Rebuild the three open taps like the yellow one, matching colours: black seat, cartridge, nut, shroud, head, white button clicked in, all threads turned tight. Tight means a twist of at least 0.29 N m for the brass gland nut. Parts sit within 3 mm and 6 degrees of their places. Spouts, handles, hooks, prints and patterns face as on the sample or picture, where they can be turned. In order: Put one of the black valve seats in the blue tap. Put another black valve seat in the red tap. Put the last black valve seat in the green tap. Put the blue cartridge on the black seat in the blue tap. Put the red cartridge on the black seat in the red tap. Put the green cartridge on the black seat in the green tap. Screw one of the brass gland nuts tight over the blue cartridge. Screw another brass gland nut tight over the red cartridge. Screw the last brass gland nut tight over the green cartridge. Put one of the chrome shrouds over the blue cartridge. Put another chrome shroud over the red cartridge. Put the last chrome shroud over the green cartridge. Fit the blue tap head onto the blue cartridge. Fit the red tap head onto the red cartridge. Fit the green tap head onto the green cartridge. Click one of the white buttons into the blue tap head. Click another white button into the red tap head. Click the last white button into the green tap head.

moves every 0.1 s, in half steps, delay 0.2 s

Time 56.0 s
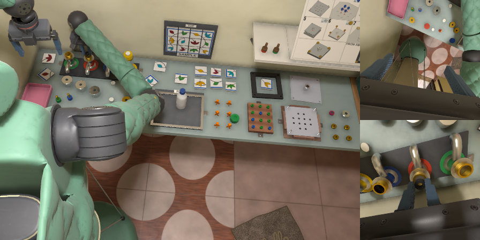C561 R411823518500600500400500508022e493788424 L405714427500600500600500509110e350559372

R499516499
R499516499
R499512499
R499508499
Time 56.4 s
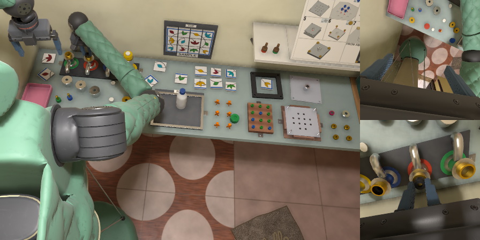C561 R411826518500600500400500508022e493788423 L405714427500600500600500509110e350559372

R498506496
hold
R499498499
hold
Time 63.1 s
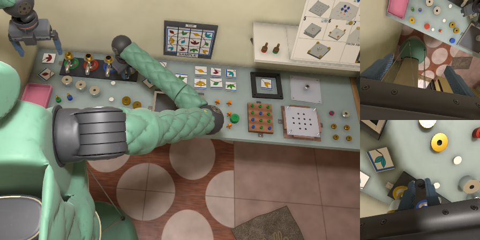C561 R456825489500600500424500435021e545777401 L405714427500600500600500509110e350559372

R396488542503540500500
R395488543501540501500
R396488545500538500500
R398490543501536499500
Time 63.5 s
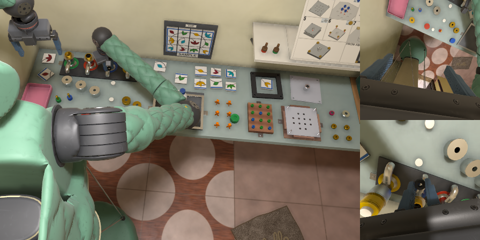C561 R432823500500600500408500462021e524785411 L405714427500600500600500509110e350559372

R396490542501536499500
R395490543501534501500
R395488543501532501500
R399490542503528500500
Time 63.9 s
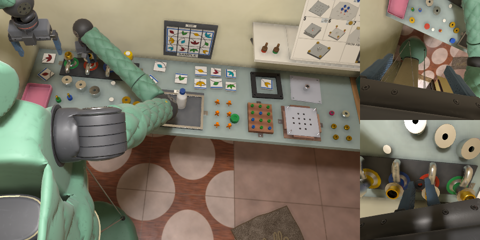C561 R411822510500600500401500486021e501789420 L405714427500600500600500509110e350559372

R399490542501526499500e395486546
R413496536500522500500e409482540
R427502530501518501500
R451508519501512501500
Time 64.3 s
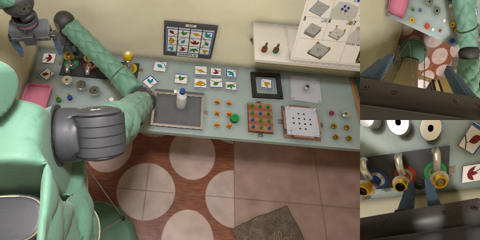C561 R393821517500600499400500503021e480787429 L405714427500600500600500509110e350559371

R471508511
R486504503500502500500
hold
hold
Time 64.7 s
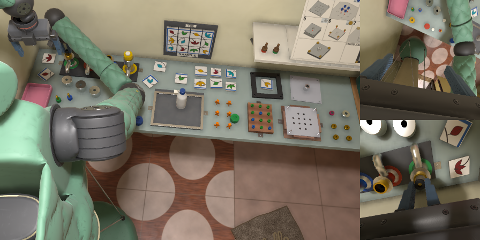C561 R386823520500600500400500508021e473786430 L405714427500600500600500509110e350559371

hold
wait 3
R501496499
hold
hold
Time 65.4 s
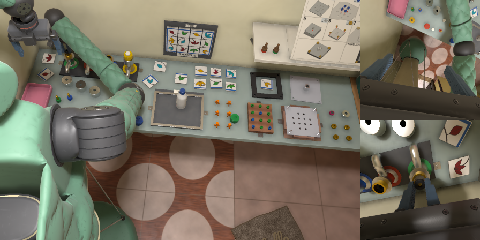C561 R386823521500600500400500508021e473786430 L405714427500600500600500509110e350559371

hold
R497506497
R497514497
R498516496
R500512497
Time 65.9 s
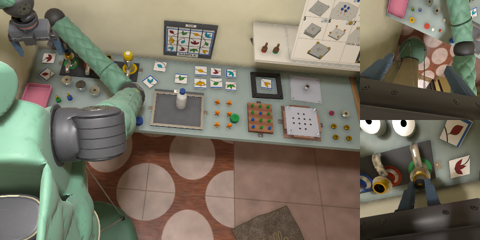C561 R386825521500600499400500508021e472786430 L405714427500600500600500509110e350559371

R500508497
R499506499
hold
hold
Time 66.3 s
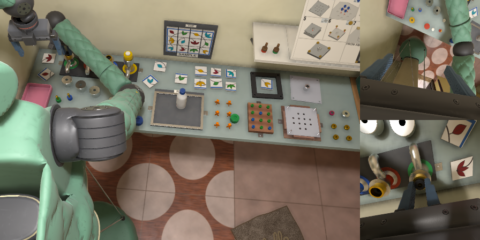C561 R386827520500600500400500508021e472787429 L405714427500600500600500509110e350559371

hold
R500498497501500499514
hold
hold
hold
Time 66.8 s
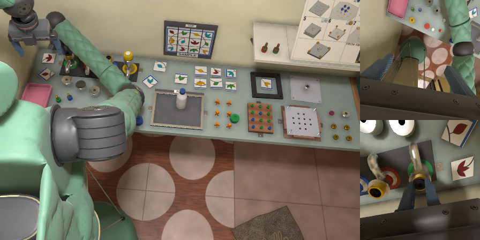C561 R386827520501600500400501508034e472787429 L405714427500600500600500509110e350559371

hold
hold
R498492493
R500482486
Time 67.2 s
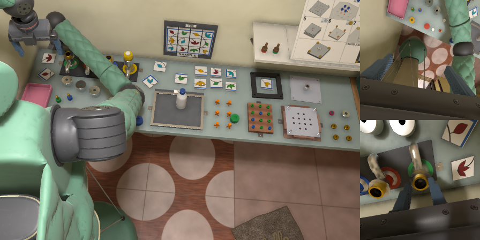C561 R386827520501600500400501508035e472787429 L405714427500600500600500509110e350559371

R502478466
R506482442
R508492416
R511500399
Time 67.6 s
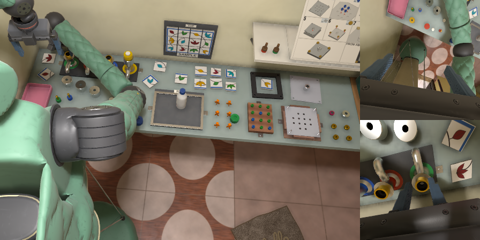C561 R387824512501600500400501508035e475789426 L405714427500600500600500509110e350559371

R509508392500500500497
R510514391e537534444
R509518389499500501495e537532441
R511522397e533530443
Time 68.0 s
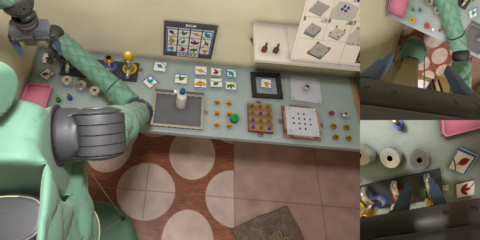C561 R389826492500600501400500508032e484798414 L405714427500600500600500509110e350559372

R508526402
R508524416
R504518438
R502514455
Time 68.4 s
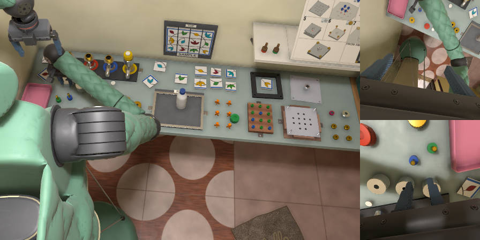C561 R391831471499600500400499508030e491804401 L405714427500600500600500509110e350559372

R501506473
hold
R500498497
hold
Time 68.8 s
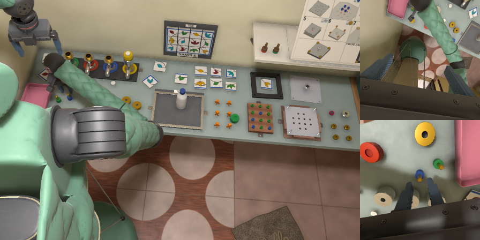C561 R392833467500600500400500508030e493806397 L405714427500600500600500509110e350559372

hold
R499512499
R499526499
R498538496
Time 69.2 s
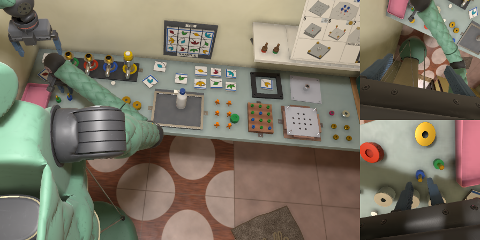C561 R392834467500600500400500508030e493806397 L405714427500600500600500509110e350559372

R500538497
R499532499
R499520499
R497508497
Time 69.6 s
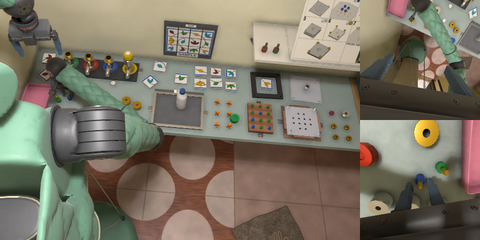C561 R392842467500600500400500508030e493807395 L405714427500600500600500509110e350559372

hold
hold
R499496499501500499470
hold
hold
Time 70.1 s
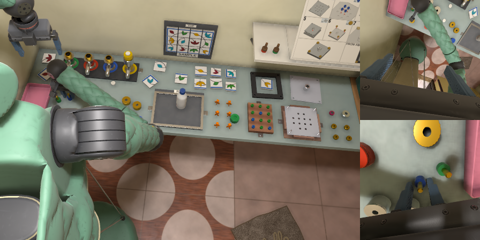C561 R392843467500600500400500508030e493807394 L405714427500600500600500509110e350559372

hold
hold
hold
hold
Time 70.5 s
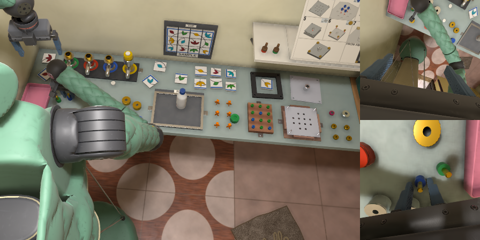C561 R392843467500600500400500508015e493807394 L405714427500600500600500509110e350559372

hold
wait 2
R500484500
R503466503
R512444511
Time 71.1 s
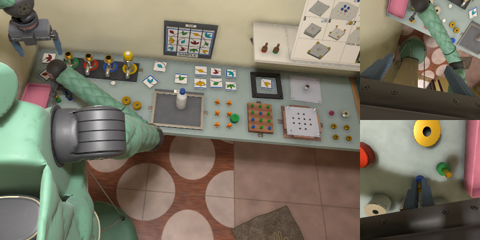C561 R392841467500600501400500508008e493807394 L405714427500600500600500509110e350559372

R523428522e511480535
R533420537
R542422546e531458560
R554440557e548448565
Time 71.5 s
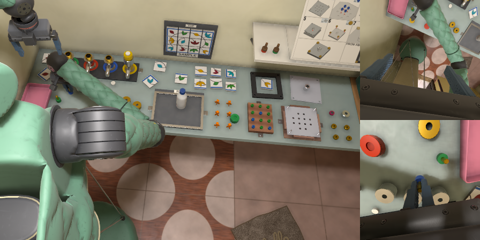C561 R397827473500600501400500508008e495804400 L405714427500600500600500509110e350559372

R562460568e549450556
R567476572
R569480575
R575482580
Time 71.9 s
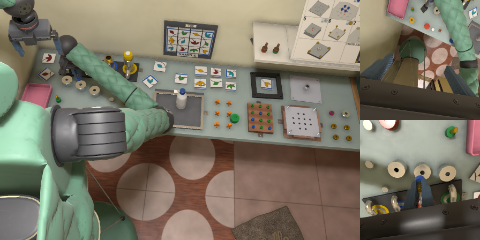C561 R409820485500600500400500508008e505795410 L405714427500600500600500509110e350559372

R572482581
R572484581
R569486575500500500500
R565490568
